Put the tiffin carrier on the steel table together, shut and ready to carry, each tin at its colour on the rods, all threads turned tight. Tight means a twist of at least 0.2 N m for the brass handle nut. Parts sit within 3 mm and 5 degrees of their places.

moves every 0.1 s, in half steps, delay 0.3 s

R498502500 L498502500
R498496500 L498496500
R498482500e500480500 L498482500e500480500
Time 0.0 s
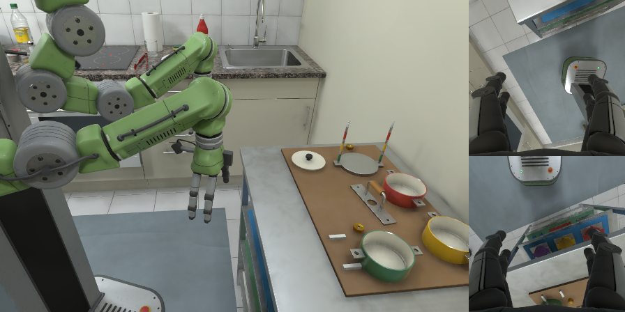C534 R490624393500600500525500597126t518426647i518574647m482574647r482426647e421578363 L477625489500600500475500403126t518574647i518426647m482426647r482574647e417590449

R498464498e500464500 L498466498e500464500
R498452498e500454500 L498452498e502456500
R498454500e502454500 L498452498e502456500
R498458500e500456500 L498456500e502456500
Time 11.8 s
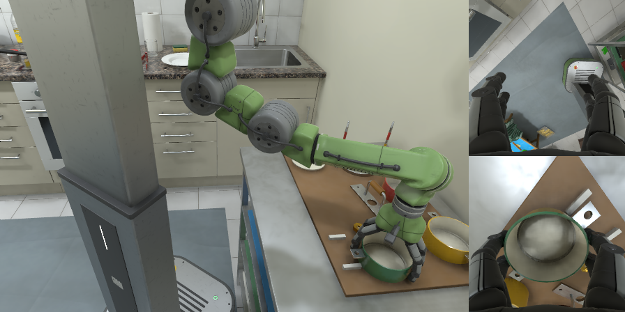C534 R595647369500600500422500563111t518436647i518564647m482564647r482436647e525580401 L387608557500600500584500446126t518574647i518426647m482426647r482574647e407573488

Rt500533500i500451496m500450496r500550496
R500500500t500531500i500453496m500452496r500549496
R500484500t499528500i500455497m500454497r500546497
R500468500t499525501i500458499m500458499r500542499
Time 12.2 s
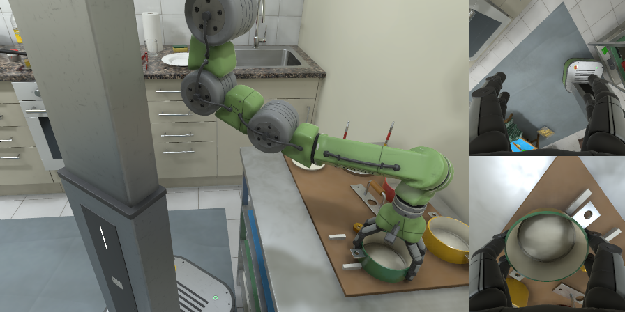C534 R595646369500600500422500563103t519440648i518559648m482560648r482440648e525580401 L387608557500600500584500446126t518574647i518426647m482426647r482574647e407573488

R500468500t499523501i500462499m500461499r500538499
R500480500t499521501i500465500m500465500r500535500
Rt499519502i500467501m500467501r500532501
R500498498t499518502i500469501m500469501r500531501
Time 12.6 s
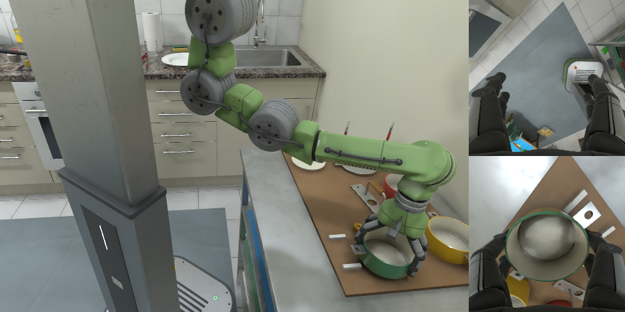C534 R595642369500600500422500563103t519440648i518560648m482560648r482440648e525579401 L387608557500600500584500446126t518574647i518426647m482426647r482574647e407573488

Rt499517502i500471501m500470501r500529501
Rm500471501
R498498502i500472501r500528501
R501490516
R507478535t499516501
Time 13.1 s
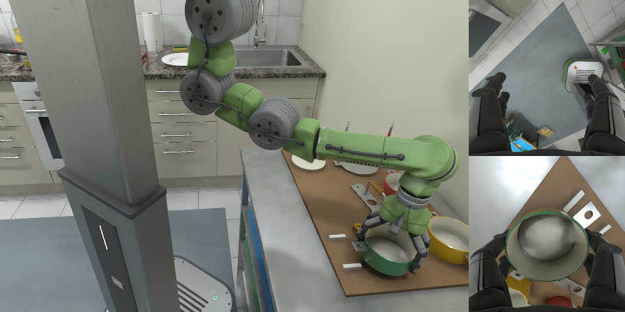C534 R595640369500600500422500563104t519440648i518560648m482560648r482440648e525578401 L387608557500600500584500446126t518574647i518426647m482426647r482574647e407573488

R512464563
R514450586t499516502
R517442600500502500500
R519438604
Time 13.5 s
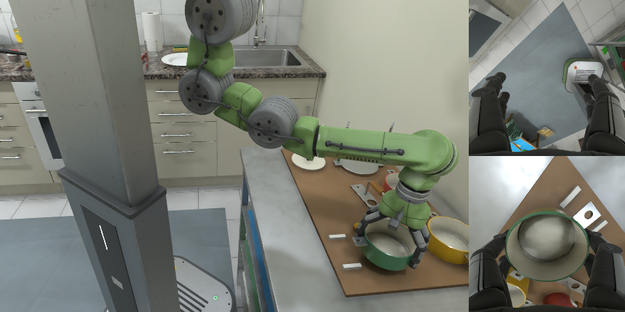C534 R596638372500600500422500563104t519440648i518560648m482560648r482440648e525578402 L387608557500600500584500446126t518574647i518426647m482426647r482574647e407573488

R518438606
R520438608
R520440608
R520440608502502500500
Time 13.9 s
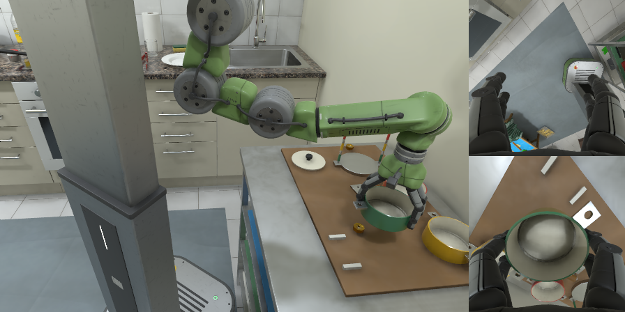C534 R599626392500600499423501564104t519440648i518560648m482560648r482440648e525574408 L387608557500600500584500446126t518574647i518426647m482426647r482574647e407573488

R520444610
R520448612504502500500
R520454614
R518460614502502500500
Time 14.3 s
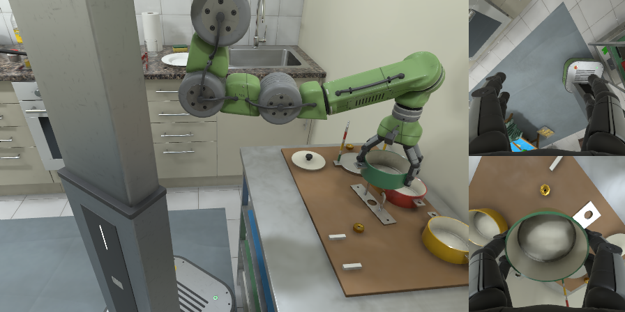C534 R604611418500600500423501564104t519440648i518560648m482560648r482440648e530567417 L387608557500600500584500446126t518574647i518426647m482426647r482574647e407573488

R517468618
R517476620502502500500e533472553
R518482612502504498500
R515488598
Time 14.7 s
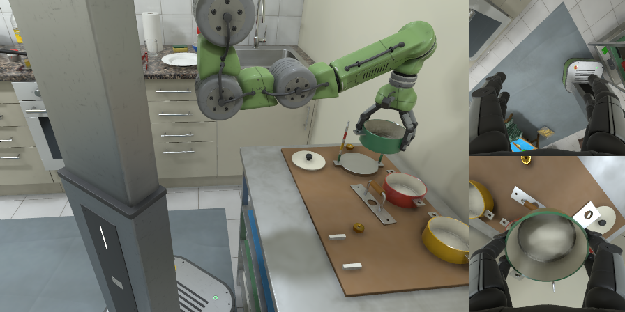C534 R608603440500600500424500565104t519440648i518560648m482560648r482440648e536562424 L387608557500600500584500446126t518574647i518426647m482426647r482574647e407573488

R510500571
R506510545
R502516518
R502514504
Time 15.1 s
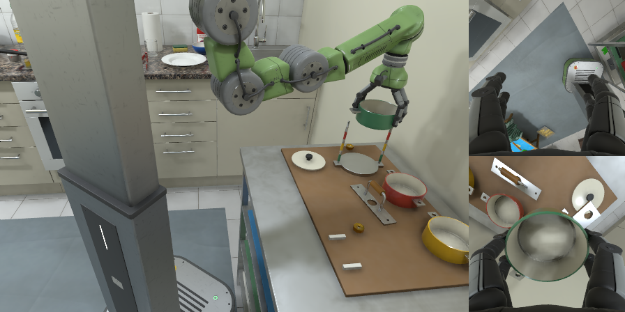C534 R612599464500600500426500567104t519440648i518560648m482560648r482440648e544558435 L387608557500600500584500446126t518574647i518426647m482426647r482574647e407573488

R500510498502502500500
hold
R498500498
hold
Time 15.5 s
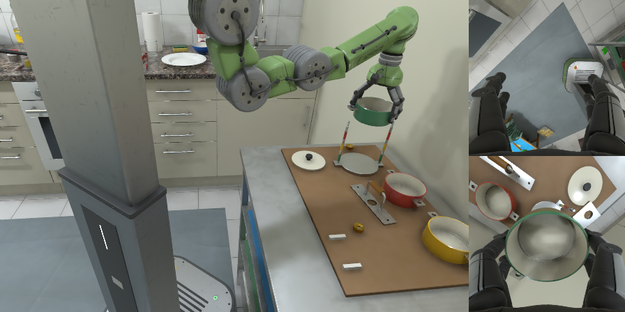C534 R613601471500600501426499567104t519440648i518560648m482560648r482440648e546559438 L387608557500600500584500446126t518574647i518426647m482426647r482574647e407573488

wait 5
R498498498
hold
hold
hold
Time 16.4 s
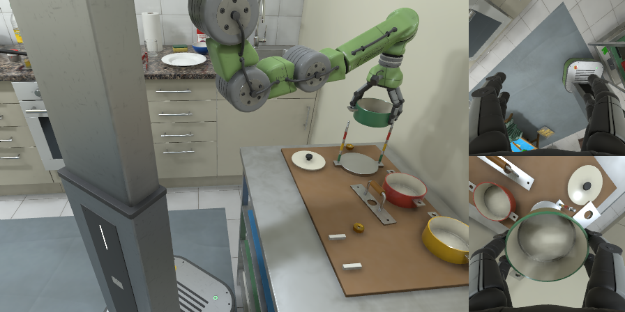C534 R613601471500600502426499567104t519440648i518560648m482560648r482440648e546559438 L387608557500600500584500446126t518574647i518426647m482426647r482574647e407573488

R498504498
R498508498
R498510498
R500512498
R500512498
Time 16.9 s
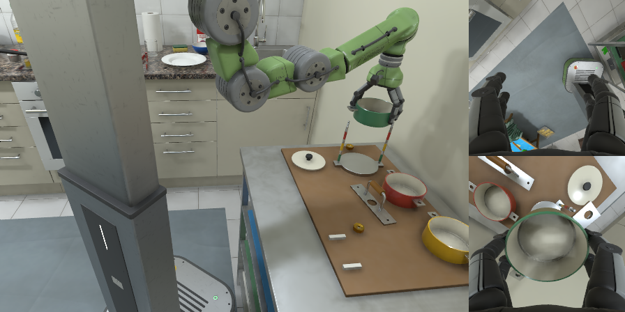C534 R613602470500600502426499567104t519440648i518560648m482560648r482440648e546560438 L387608557500600500584500446126t518574647i518426647m482426647r482574647e407573488

R498512498
R498512498
R498512498
R500512498
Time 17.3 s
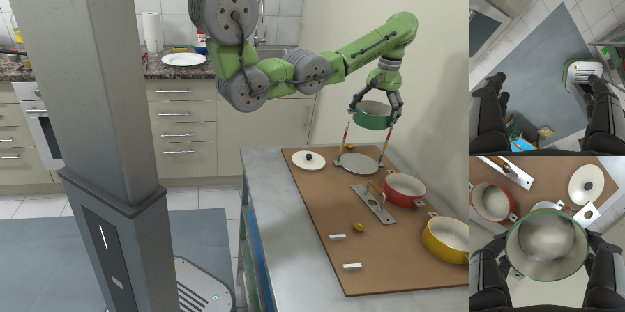C534 R613604470500600502426499567104t519440648i518560648m482560648r482440648e546561438 L387608557500600500584500446126t518574647i518426647m482426647r482574647e407573488

R498512498
R498512498
R500512498
R500512498
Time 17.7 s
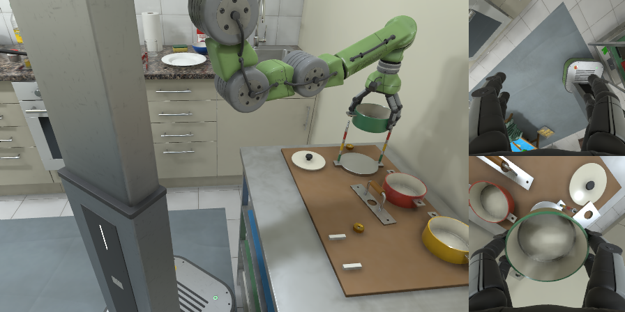C534 R613607470500600502426499567104t519440648i518560648m482560648r482440648e545563438 L387608557500600500584500446126t518574647i518426647m482426647r482574647e407573488

R498510500
R498512500
R498512498
R498510498
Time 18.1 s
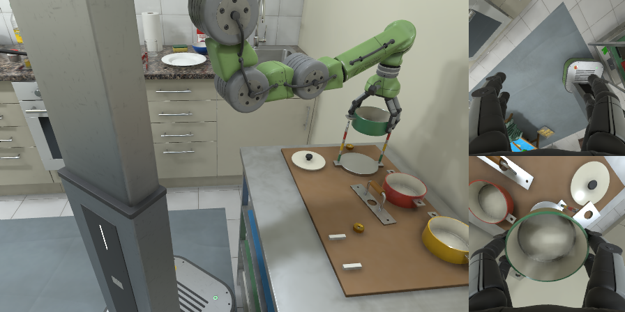C534 R613609470500600502426499567104t519440648i518560648m482560648r482440648e545564438 L387608557500600500584500446126t518574647i518426647m482426647r482574647e407573488

R498508498
R498510498
R500510498
R500510498
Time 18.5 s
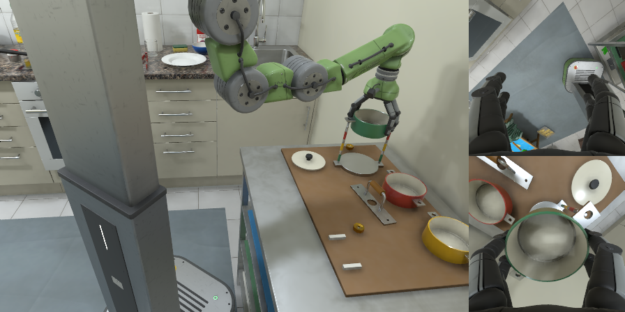C534 R613611470500600502426499567104t519440648i518560648m482560648r482440648e545566437 L387608557500600500584500446126t518574647i518426647m482426647r482574647e407573488

R498510500
R498512500498500500500
R498512500
R498512498
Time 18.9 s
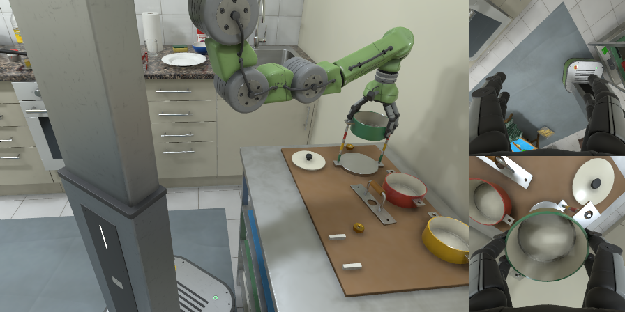C534 R614613470500600502426499567104t519440648i518560648m482560648r482440648e545567437 L387608557500600500584500446126t518574647i518426647m482426647r482574647e407573488

R498512498
R500512498
R500512498
R498510498
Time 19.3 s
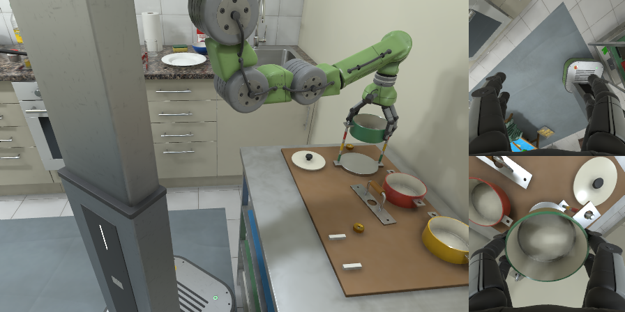C534 R613616470500600501426500567104t519440648i518560648m482560648r482440648e545568438 L387608557500600500584500446126t518574647i518426647m482426647r482574647e407573488

R498512498
hold
hold
R498500498500500502500t499517502i501473502m501471502r501528502
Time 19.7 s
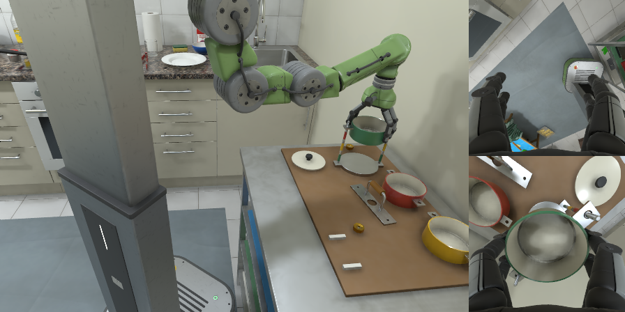C534 R613617470501600501426500567104t519440648i518560648m482560648r482440648e545569438 L387608557500600500584500446126t518574647i518426647m482426647r482574647e407573488

Ri501473501m501471501r501528501
Ri501473501m501471501r501528501
Ri501473501m501471501r501528501
Ri501472501m501471501r501528501
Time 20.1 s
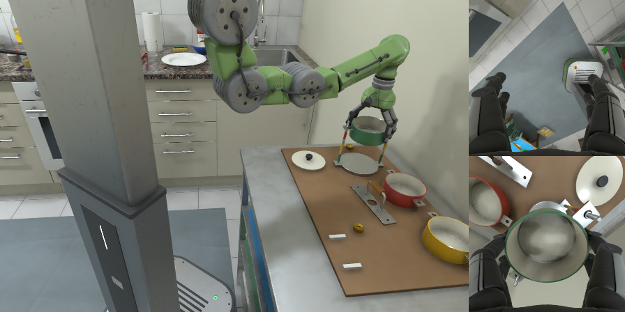C534 R613617470502600501426501567104t519440648i518560648m482561648r482440648e544570437 L387608557500600500584500446126t518574647i518426647m482426647r482574647e407573488

Ri501472501m501471501r501528501
R498504498i501473501m501471501r501528501
R498506498i501473501m501471501r501528501
Ri501473501m501471501r501528501
Ri501473501m501471501r501528501
R498502500i501473501m501471501r501528501
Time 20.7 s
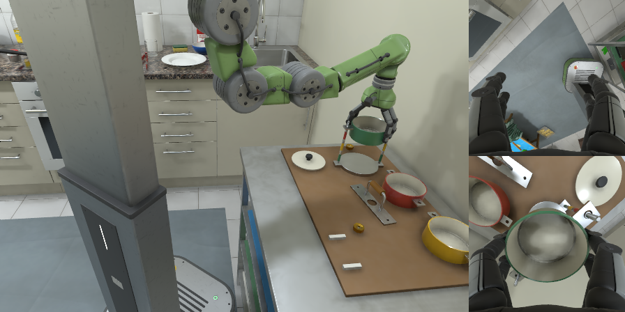C534 R613618470501600501426500567104t519440648i518560648m482561648r482440648e544569437 L387608557500600500584500446126t518574647i518426647m482426647r482574647e407573488

R498502498i501473501m501471501r501528501
R500502496i501473501m501471501r501528501
R498500496i501473501m501471501r501528501
R496500498i501472501m501471501r501528501
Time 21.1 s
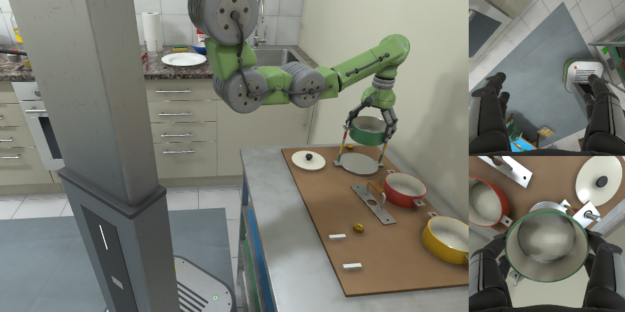C534 R613617470501600501426501567104t519440648i518560648m482561648r482440648e544570437 L387608557500600500584500446126t518574647i518426647m482426647r482574647e407573488

Ri501473501m501471501r501528501
R498498500i501473501m501471501r501528501
R500498500i501473501m501471501r501528501
R500502502i501473501m501471501r501528501
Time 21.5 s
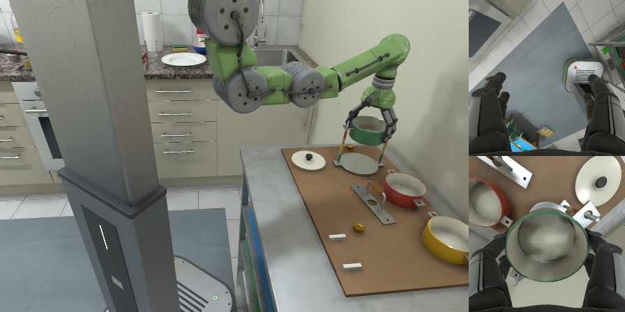C534 R613617470501600501426500568104t519440648i518560648m482561648r482440648e544569437 L387608557500600500584500446126t518574647i518426647m482426647r482574647e407573488

R500504500i501473501m501471501r501528501
R498506500i501473501m501471501r501528501
R500504498i501473501m501471501r501528501
R498506498i501473501m501471501r501528501
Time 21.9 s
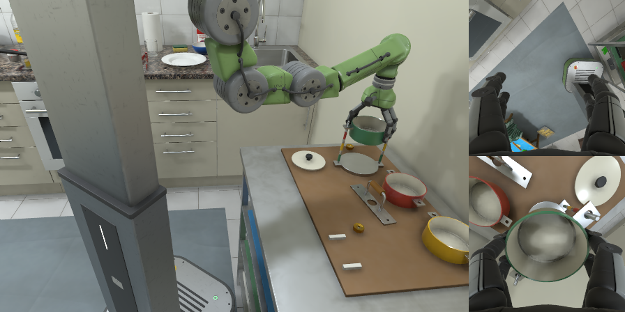C534 R613618471501600501426500567104t519440648i518560648m482561648r482440648e544569438 L387608557500600500584500446126t518574647i518426647m482426647r482574647e407573488

R498506498i501473501m501471501r501528501
R498506498500500504500i501473501m501471501r501528501
R500506498499500506500i501473501m501471501r501528501
R500506498499500506500i501473501m501471501r501528501
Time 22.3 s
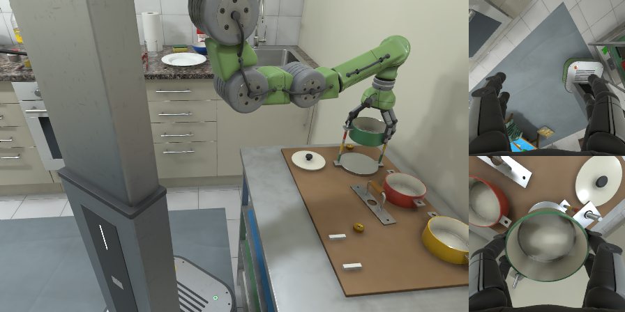C534 R613619470500600501426500567104t519440648i518560648m482561648r482440648e544570438 L387608557500600500584500446126t518574647i518426647m482426647r482574647e407573488

R500506500499500506500i501473501m501471501r501528501
R498506500499500508500i501473501m501471501r501528501
R500504500499500508500i501473501m501471501r501528501
R500506498499502508500i501473501m501471501r501528501
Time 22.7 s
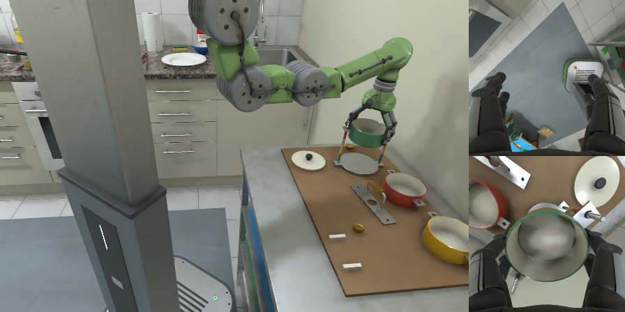C534 R613620470496600500426497567104t519440648i518560648m482561648r482440648e546569438 L387608557500600500584500446126t518574647i518426647m482426647r482574647e407573488

R498506498499502508500i501473501m501471501r501528501
R498506498499500508500i501473501m501471501r501528501
R498506498499500506500i501473501m501471501r501528501
R500504500i501473501m501471501r501528501
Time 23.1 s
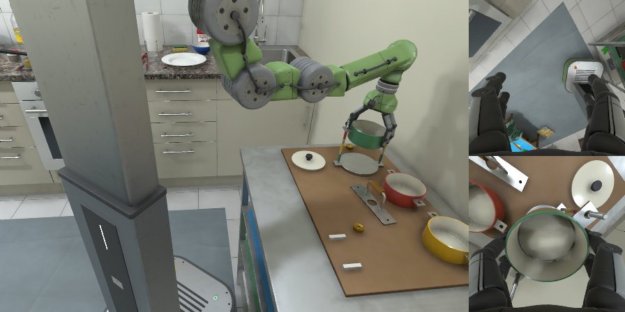C534 R613621470490600500427493568104t519440648i518560648m482561648r482440648e549567439 L387608557500600500584500446126t518574647i518426647m482426647r482574647e407573488

R498506498500500502500i501473501m501471501r501528501
R498506498i501473501m501471501r501528501
R498506498i501473501m501471501r501528501
R498506500i501473501m501471501r501528501
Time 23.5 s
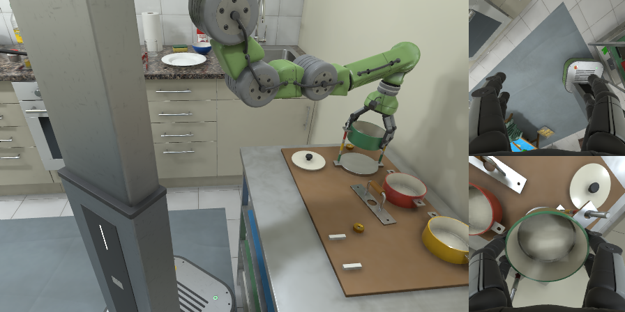C534 R613622470486599499427491568104t519440648i518560648m482561648r482440648e552565440 L387608557500600500584500446126t518574647i518426647m482426647r482574647e407573488

R498506500i501473501m501471501r501528501
R498504498i501473501m501471501r501528501
R496504498i501473501m501471501r501528501
Ri501473501m501471501r501528501
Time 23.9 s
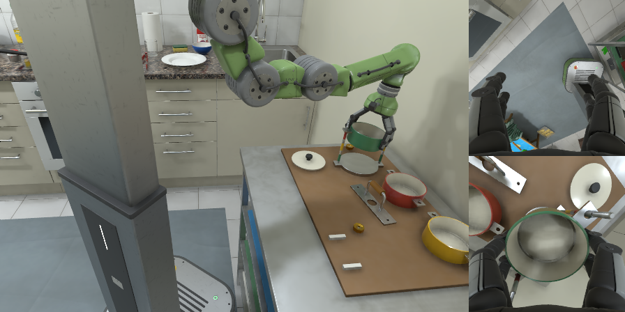C534 R613623471486599499427490568104t519440648i518560648m482561648r482440648e552566440 L387608557500600500584500446126t518574647i518426647m482426647r482574647e407573488

R496504500i501473501m501471501r501528501
R498504500i501473501m501471501r501528501
R498504500i501473501m501471501r501528501
R498504498i501473501m501471501r501528501
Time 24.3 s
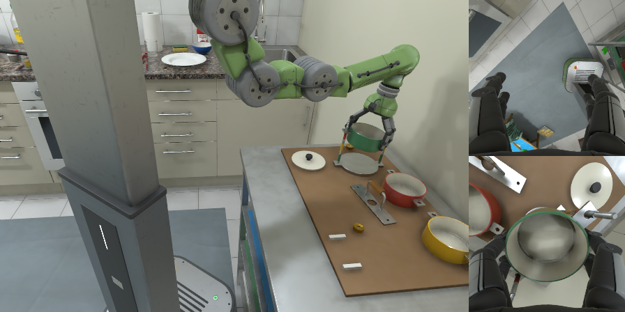C534 R613624470486599499427491568104t518440648i518560648m482561648r482440648e551566439 L387608557500600500584500446126t518574647i518426647m482426647r482574647e407573488

Ri501473501m501471501r501528501
R496504498i501473501m501471501r501528501
Ri501473501m501471501r501528501
R498504500i501473501m501471501r501528501
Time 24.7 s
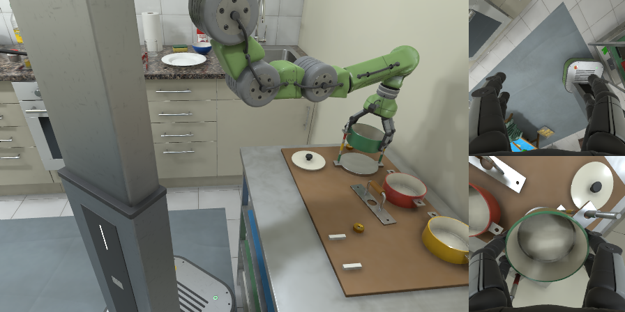C534 R613625470486599499427490568104t518440648i518560648m482561648r482440648e552566440 L387608557500600500584500446126t518574647i518426647m482426647r482574647e407573488

Ri501473501m501471501r501528501
R498502498i501473501m501471501r501528501
R498504498i501473501m501471501r501528501
Ri501473501m501471501r501528501
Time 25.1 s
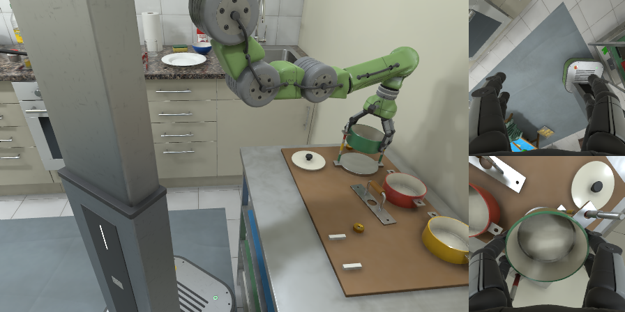C534 R613625471486599499427490568104t518440648i518560648m482561648r482440648e552567440 L387608557500600500584500446126t518574647i518426647m482426647r482574647e407573488

R498504500i501473501m501471501r501528501
R496504500i501473501m501471501r501528501
R496504498i501473501m501471501r501528501
R498504498i501473501m501471501r501529501
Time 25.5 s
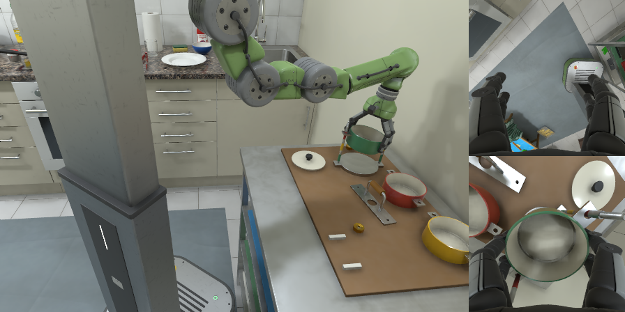C534 R613626470486599499427490568104t518440648i518560648m482561648r482440648e552567440 L387608557500600500584500446126t518574647i518426647m482426647r482574647e407573488

R498504498i501473501m501471501r501529501
R496504500i501473501m501471501r501528501
Ri501473501m501471501r501528501
R498504500i501473501m501471501r501529501
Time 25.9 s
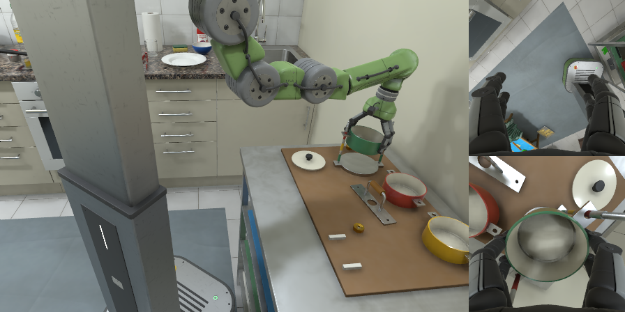C534 R613627470486599499427490568104t518440648i518560648m482561648r482440648e551567440 L387608557500600500584500446126t518574647i518426647m482426647r482574647e407573488

R498504498i501473501m501471501r501529501
R498504498i501473501m501471501r501529501
Ri501473501m501471501r501528501
R496504500i501473501m501471501r501529501
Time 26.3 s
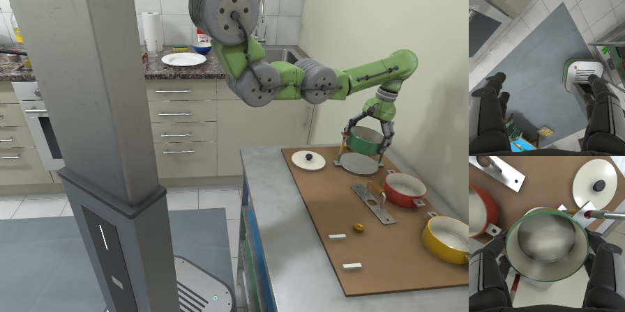C534 R613627471486599499427490568104t518440648i518560648m482561648r482440648e551568440 L387608557500600500584500446126t518574647i518426647m482426647r482574647e407573488

Ri501473501m501471501r501529501
R498504500i501473501m501471501r501529501
R498504498i501473501m501471501r501529501
R498504498i501473501m501471501r501529501
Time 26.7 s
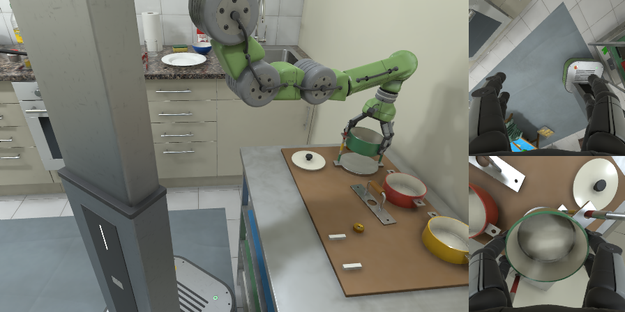C534 R613628471486599499427491568104t518440648i518560648m482561648r482440648e551568440 L387608557500600500584500446126t518574647i518426647m482426647r482574647e407573488

Ri501473501m501471501r501529501
R498504500i501473501m501471501r501529501
Ri501473501m501471501r501529501
R496504498i501473501m501471501r501529501
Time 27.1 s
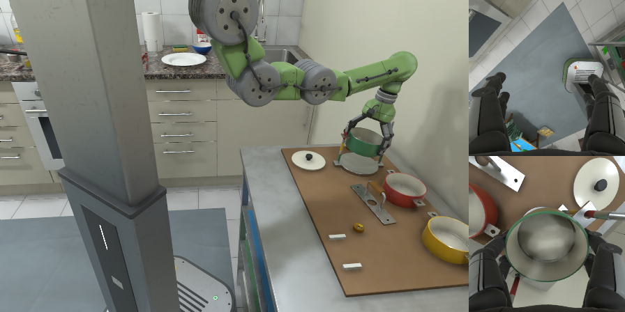C534 R613629471486599499427490568104t518440648i518560648m482561648r482440648e552568440 L387608557500600500584500446126t518574647i518426647m482426647r482574647e407573488

Ri501473501m501471501r501529501
R498504498i501473501m501471501r501529501
R498504498i501473501m501471501r501529501
R496504498i501473501m501471501r501529501
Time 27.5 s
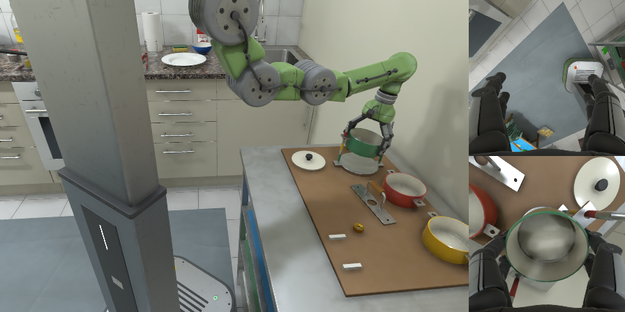C534 R613629470486599499427490568104t518440648i518560648m482561648r482440648e551569439 L387608557500600500584500446126t518574647i518426647m482426647r482574647e407573488

Ri501473501m501471501r501529501
R498504500i501473501m501471501r501529501
R498504500i501473501m501471501r501529501
R498504500i501473501m501471501r501529501
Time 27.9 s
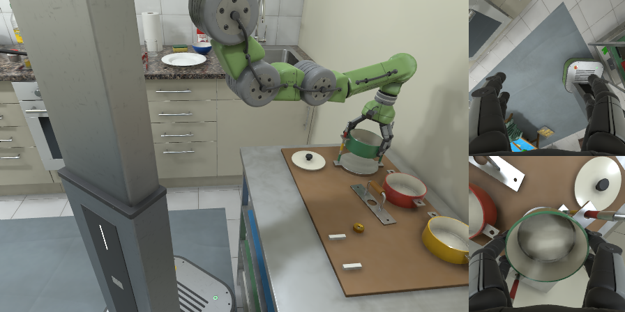C534 R613630470486599499427491568104t518440648i518560648m482561648r482440648e551569439 L387608557500600500584500446126t518574647i518426647m482426647r482574647e407573488

Ri501473501m501471501r501529501
R498504498i501473501m501471501r501529501
Ri501473501m501471501r501529501
R496504498i501473501m501471501r501529501
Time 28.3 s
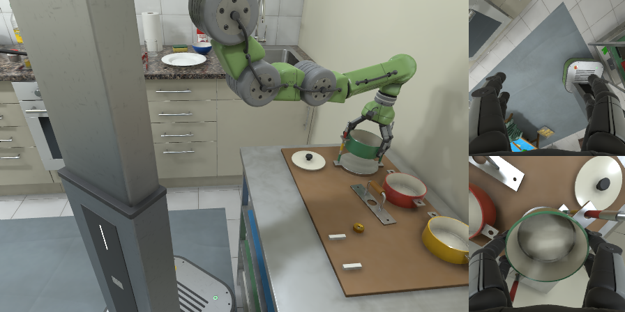C534 R613631471486599499427490568104t518440648i518560648m482561648r482440648e551569440 L387608557500600500584500446126t518574647i518426647m482426647r482574647e407573488

Ri501473501m501471501r501529501
R498504500i502473501m501471501r501529501
R498504500i502473501m501471501r501529501
R498504500i502473501m501471501r501529501
